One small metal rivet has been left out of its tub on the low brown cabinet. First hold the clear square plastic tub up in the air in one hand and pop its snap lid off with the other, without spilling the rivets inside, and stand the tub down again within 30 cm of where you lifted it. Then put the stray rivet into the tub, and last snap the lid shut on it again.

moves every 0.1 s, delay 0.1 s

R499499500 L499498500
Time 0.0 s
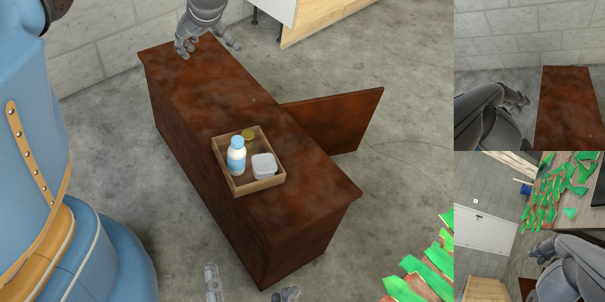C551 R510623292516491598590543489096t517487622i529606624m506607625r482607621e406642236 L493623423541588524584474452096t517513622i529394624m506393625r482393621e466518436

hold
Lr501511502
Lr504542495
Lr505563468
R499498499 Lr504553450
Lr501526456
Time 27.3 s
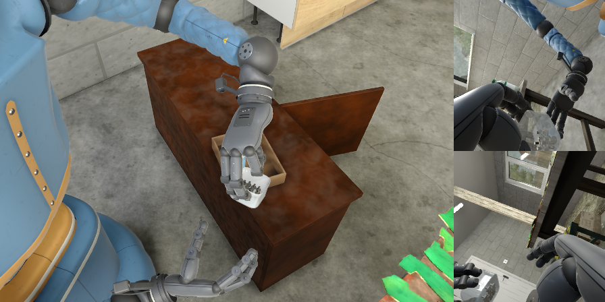C551 R499661322550465579585500447090t516493624i528600625m506600625r483600621e408646251 L511639348529587459542527586054t517488623i527419625m506418625r487458557e462611445

R478501484 L494516543503486500500
R483501488 L495517540503487500500
R487500491 L495516536503488500500e480465523
R493499494 L494516534504489500500e482470517
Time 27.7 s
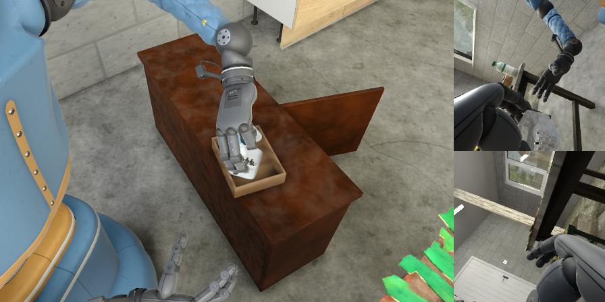C551 R492662317550465579585500447090t516493624i528600625m506600625r483600621e402646245 L510646366536588469524524594054t517488623i527419625m506418625r487458557e450597458

R497499498 L494515534504490500500e474491509
L494515535503489501500e466505505
L494518540503487501500e462507503
L494519544504486500500e461506501
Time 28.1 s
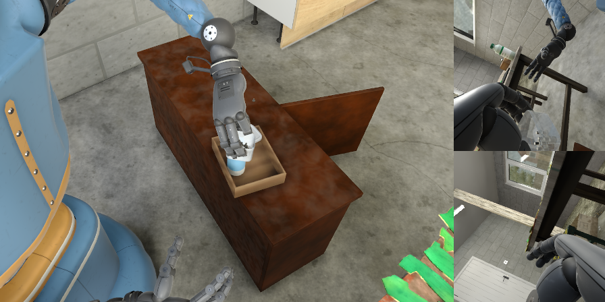C551 R491662316550465579585500447090t516493624i528600625m506600625r483600621e401646245 L508654382539590480507519598054t517488623i527419625m506418625r487458557e435596461

L494519546505485500500e461506499
L494519545505485500500e466505497
L494520544504485500500e471503496
L494520545504486501500e473504495
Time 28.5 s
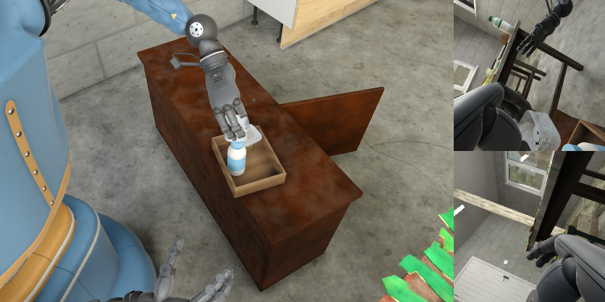C551 R491662316550465579585500447090t516493624i528600625m506600625r483600621e401646245 L506663403542590495484513598054t517488623i527419625m506418625r487458557e418598459

L494519545504486500500e478504494
L495519544504485500500e482503495
L495520544504485500500
L495520545504485500500
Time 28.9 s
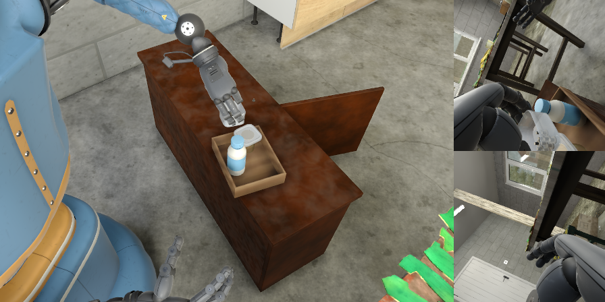C551 R491662316550465579585500447090t516493624i528600625m506600625r483600621e401646245 L504673424541591509463508592054t517488623i527419625m506418625r487458557e409600457

L494519545504486501500
L494519545505486501500
L495519544505485500500
L496523541504486500500
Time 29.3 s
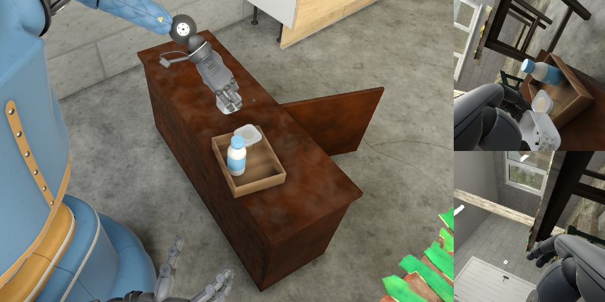C551 R491662316550465579585500447090t516493624i528600625m506600625r483600621e401646245 L502682445537590524443502582054t517488623i527419625m506418625r487458557e405603454

L496532532503489500500
L497538522502493500500
L498537510
L499532502
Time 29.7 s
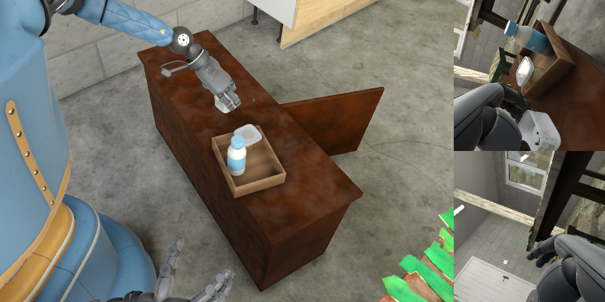C551 R491662316550465579585500447090t516493624i528600625m506600625r483600621e401646245 L501698455534589530434500575054t517488623i527419625m506418625r487458557e407614449

L499522499
L499512499t501491499i500504500m500504499r500499500
L500504499t500498500i500501500m500501500r500499500
Lt500501500i500499500m500499500r500501500
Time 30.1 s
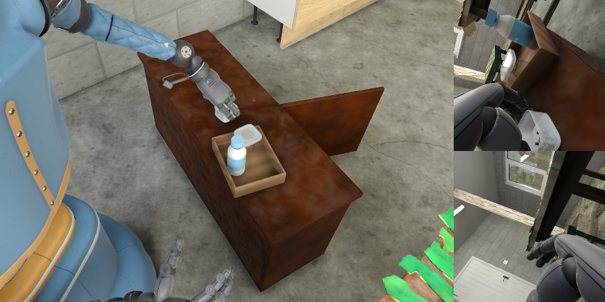C551 R491662316550465579585500447090t516493624i528600625m506600625r483600621e401646245 L501706455534589530434500575054t517489623i527418625m506418624r486457557e409619445

Lt500501500i500499500m500498500r500501500
L499498500t500502500i500498500m500498500
Lt500502500i500497500m500497500
Lt500507500i501493500m500494500r500500502
Lt500507500i501493500m500493500r500501505
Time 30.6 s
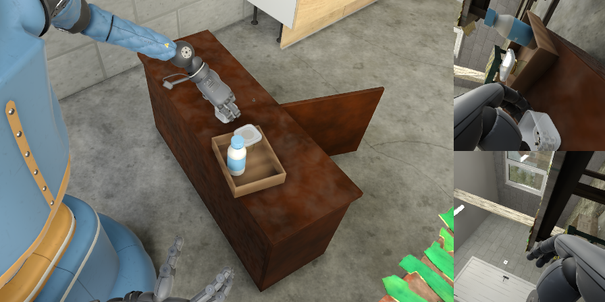C551 R491662316550465579585500447090t516493624i528600625m506600625r483600621e401646245 L501705455534589530434500575062t517493623i527414625m506414625r487458557e409619445

Lr500501505
Lr500501506
L499497500r500500505
L499491500r500500504
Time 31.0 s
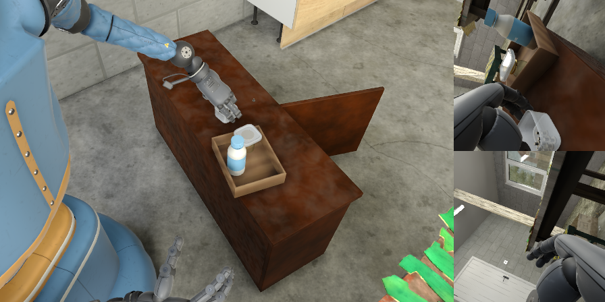C551 R491662316550465579585500447090t516493624i528600625m506600625r483600621e401646245 L501705455534589530434500575073t517498623i528409625m506409625r487460564e409619445

L500485500
L500481500
L500479500e495486508
L499481499e496489506
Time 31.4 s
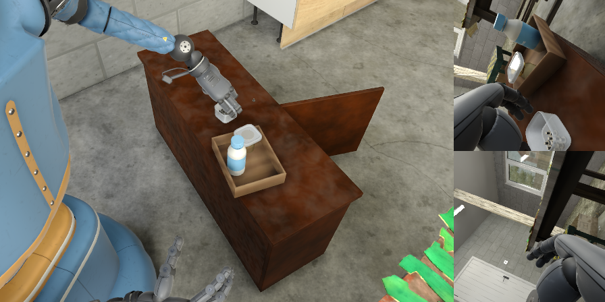C551 R491662316550464579585500447090t516493624i528600625m506600625r483600621e401646245 L501698455534589530434500575073t517498623i528409625m506409625r487460566e407613449

L499486499
hold
hold
hold
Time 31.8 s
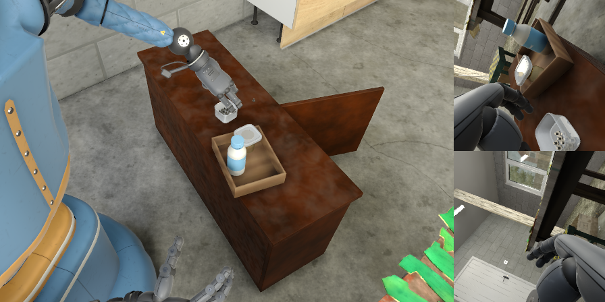C551 R491662316550464579585500447090t516493624i528600625m506600625r483600621e401646245 L501695455534589530434500575073t517498623i528409625m506409625r487460566e406611450

Li500498500m500502500
L500498500t500504500i500494500m500516495
Lt500510500i501490500m500535480
Lt500513499i501489500m500543459
Lt501510498i501492499m500530457
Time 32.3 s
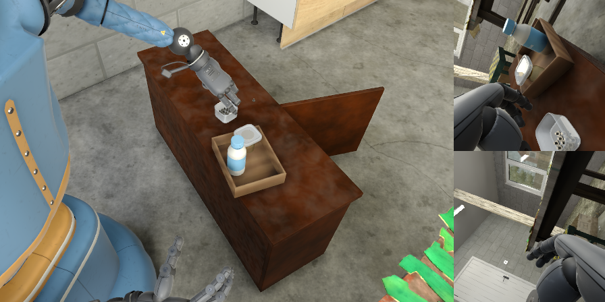C551 R491662316550464579585500447090t516493624i528600625m506600625r483600621e401646245 L501695455534589530434500575070t516507623i529399625m506444605r487460566e407611450

hold
hold
hold
Lm500500499
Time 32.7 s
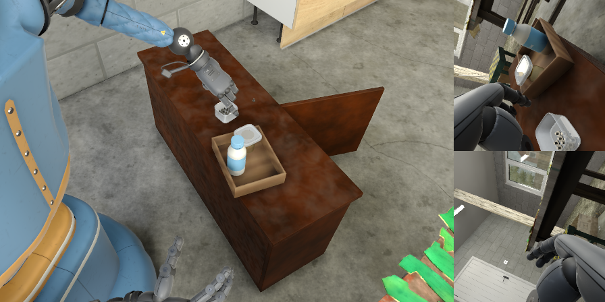C551 R491662316550465579585500447090t516493624i528600625m506600625r483600621e401646245 L501695455534589530434500575071t517512622i529395624m506456575r487460566e407611450

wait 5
L502499502499497500500t499493502i499508501
L505499504497493501500t500487502i499514501
L509500507495489502500t500486502i499515499
L512501510493486502500i499512493
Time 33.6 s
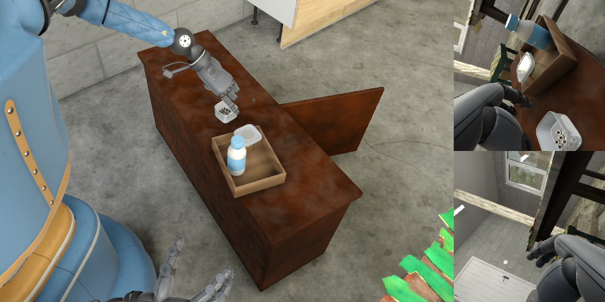C551 R491662316550465579585500447090t516493624i528600625m506600625r483600621e401646245 L502695456530591529429501570057t517505623i528406625m506456575r487460566e409611451

L514501511493485503500t500495500i499512486
L514501511493484503500i500511486
L514501512492484503500t499513498i499510491
L514502512492484503500i499510497
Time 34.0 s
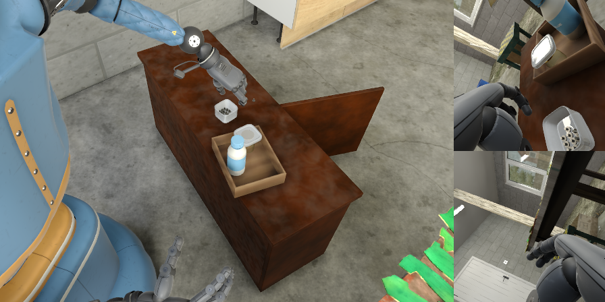C551 R491662316550465579585500447090t516493624i528600625m506600625r483600621e401646245 L508697461519595525414504551041t517497624i527422611m506456575r487460566e417610453

L514501512492484503500t500510499i499510499
L514501511492484502500t500497500i500500499
L514501511493484502500t500489502i500501499m500500498r500500499
L514502512493484503500t500494500i499505500m500500499r500500501
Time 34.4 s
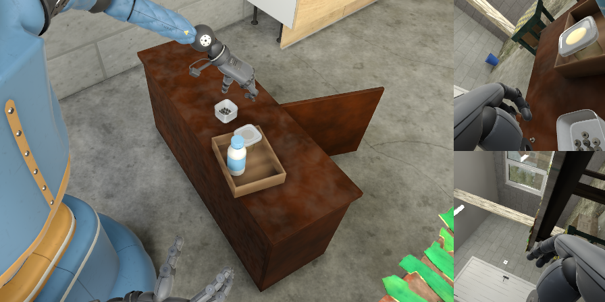C551 R491662316550465579585500447090t516493624i528600625m506600625r483600621e401646245 L515699466510598516404505528047t517506624i526430609m506456575r487460566e426611453

L514501512492484503500t500493499i499504500
L513501512492484503500t500493494i499504500m500500501r500500501
L513501512493485503500t501491490i500502500
L512503510494486502500t501488485
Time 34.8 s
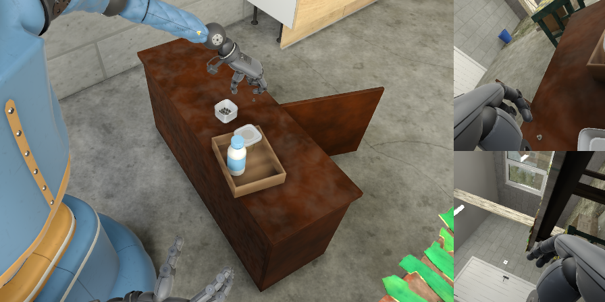C551 R491662316550465579585500447090t516493624i528600625m506600625r483600621e401646245 L521700472502600506400502503034t517495621i526434609m506456574r487460567e434613452

L508508507496490502500t500489488
L503512504498495501500t500489493
L500508501499498500500t500490497
Lt500489499
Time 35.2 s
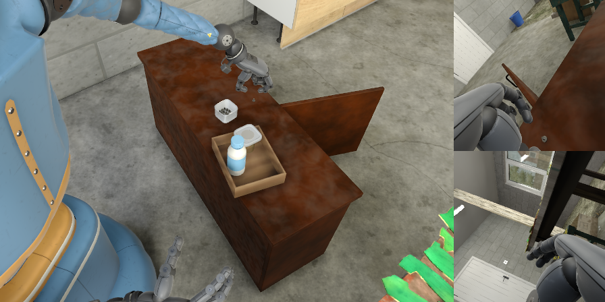C551 R491662316550465579585500447090t516493624i528600625m506600625r483600621e401646245 L524705474499600500400499490019t517481608i526436609m506456575r487460567e440616449

L499498499t500499499i500503499r500500499
Lt500501500i500500501r500500499
Lt500498500r500501500
Lt500497501i500499501r500500501
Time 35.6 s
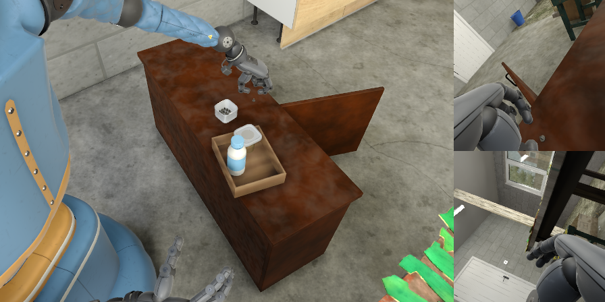C551 R491662316550465579585500447090t516493624i528600625m506600625r483600621e401646245 L524705474500600500400500490014t517477607i525437609m506456575r487460566e440616449

L499499500t500496500
L500506500t500499500i500502499r500499500
L501513499t500498500i500500499
L501513499
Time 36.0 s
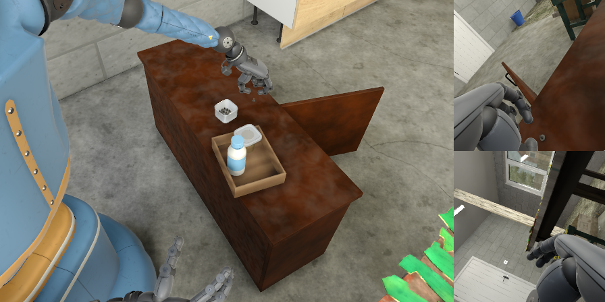C551 R491662316550465579585500447090t516493624i528600625m506600625r483600621e401646245 L524708474499600500400499490010t518473608i525437609m506456575r487459567e442619446

L500511499i500499500
L499509499r500501500
L499507499
hold
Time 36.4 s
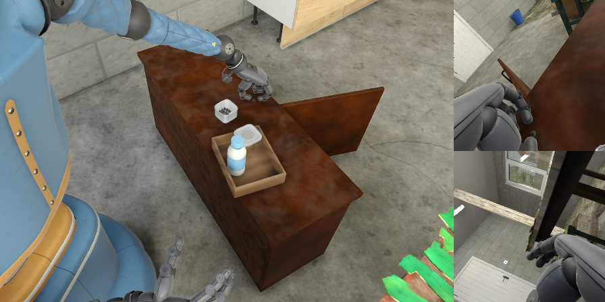C551 R491662316550465579585500447090t516493624i528600625m506600625r483600621e401646245 L524713474500600500400500490009t518472608i525436609m506456575r487460567e446622442

hold
Lt500498500i500502500
Lt500496500i500505500
Lt500496500
Li500505500
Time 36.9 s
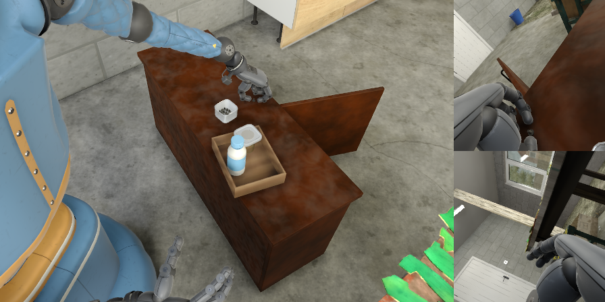C551 R491662316550464579585500447090t516493624i528600625m506600625r483600621e401646245 L524714474500600500400500490005t518469608i525439609m506456575r487460567e446623442

Lt500498500i500505500
Lt500498500i500505500
Lt500497500i500505500
Lt500496500i500505500
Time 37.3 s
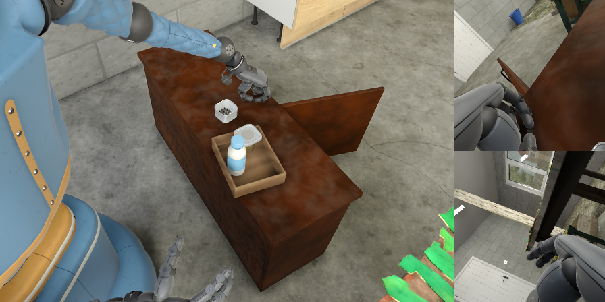C551 R491662316550465579585500447090t516493624i528600625m506600625r483600621e401646245 L524714474500600500400500490000t518467608i525445609m506456575r487460567e446623442

Lt500496500
Lt500499499i500501499
Lt500497498i500503497m500500497r500500497
hold
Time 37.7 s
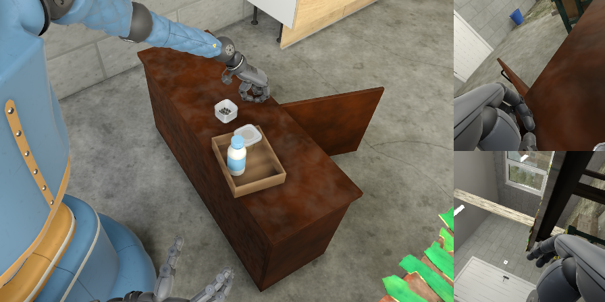C551 R491662316550465579585500447090t516493624i528600625m506600625r483600621e401646245 L524713474500600500400500490000t518466608i525446610m506456575r487460567e446622442

Lt500495498i499505497m500500497r500500497
L499495500m500500497r500500497
L499491500t501495498m500500497r500500497
L500488499m500500497r500500497
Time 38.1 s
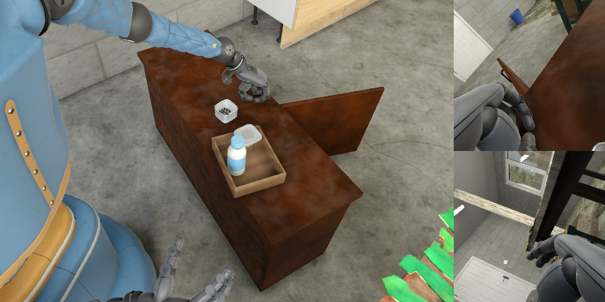C551 R491662316550465579585500447090t516493624i528600625m506600625r483600621e401646245 L524713474500600500400500490000t517466608i525446609m506456571r487460563e445622443

L500488499
L499489500m500500497r500499498
L499490500
hold
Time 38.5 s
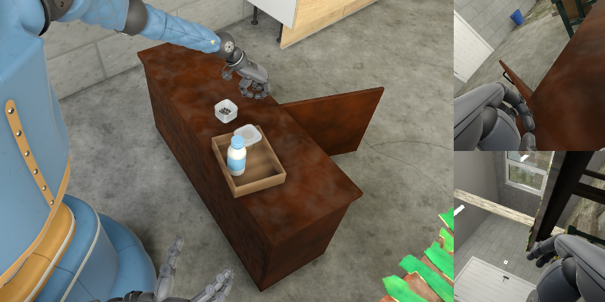C551 R491662316550464579585500447090t516493624i528600625m506600625r483600621e401646245 L524709474500600500400500490000t517466608i525446609m506456567r487460560e442619446

L499497499m500500498r500499499
L499498499
hold
hold
hold
